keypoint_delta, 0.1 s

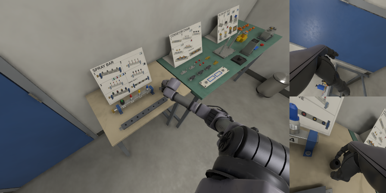R 162 783 593, 0 100 0, -10 0 99, 26, tips 15 18 125, 23 75 126, 5 44 74, -11 40 66, -27 37 59. L -500 726 -164, -66 72 -18, 66 45 -61, 96, tips 15 12 123, 26 -105 124, 5 -106 125, -16 -106 122, -40 -102 103. Base. Head -53 56. Camera 1655, 0 83 56, 100 0 0

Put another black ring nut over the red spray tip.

R500500500499500507501500492t500506500i499495500m500500499r500500500l500500500 L500500500 B500500500
